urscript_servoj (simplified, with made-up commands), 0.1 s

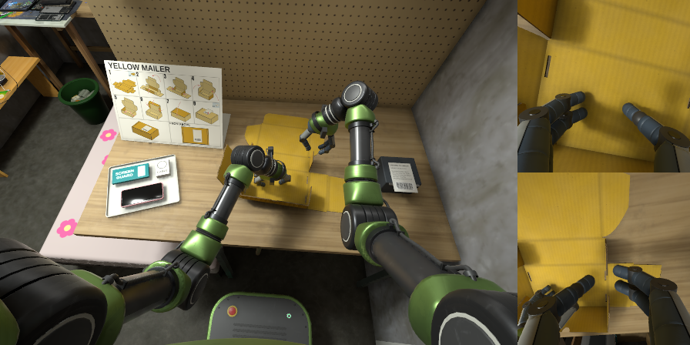R joints 1 31 77 43 -103 105, 636 -149 123, -4 4 -100, -4 -100 -3, 25, tips 0 -21 145, 12 21 146, -12 22 146. L joints -21 10 89 34 -74 106, 550 -9 21, 22 -1 -98, 3 -100 2, 49, tips 0 35 146, 12 -33 147, -12 -29 145. Torso joints 639. Base. Camera 99 5 830, 52 4 -86, 7 -100 0
right: servoj([0.0117, 0.5339, 1.3413, 0.7586, -1.8051, 1.8281])
right: rq_move(204)
right: set_thumb([0.000, -0.021, 0.145])
right: set_index([0.012, 0.021, 0.146])
right: set_middle([-0.012, 0.022, 0.146])
left: servoj([-0.3580, 0.1766, 1.5609, 0.6009, -1.2914, 1.8433])
left: rq_move(156)
left: set_thumb([0.000, 0.035, 0.146])
left: set_index([0.012, -0.033, 0.147])
left: set_middle([-0.012, -0.029, 0.145])
set_torso([0.639])
set_base([0.000, 0.000, 0.0000])

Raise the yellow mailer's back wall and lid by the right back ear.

right: servoj([0.0279, 0.6003, 1.1340, 0.7640, -1.7028, 1.7976])
right: rq_move(194)
right: set_thumb([0.000, -0.024, 0.145])
right: set_index([0.012, 0.023, 0.147])
right: set_middle([-0.012, 0.023, 0.147])
left: servoj([-0.3547, 0.1655, 1.5257, 0.6180, -1.2598, 1.8233])
left: rq_move(153)
left: set_index([0.012, -0.034, 0.147])
left: set_middle([-0.012, -0.033, 0.147])
set_torso([0.638])
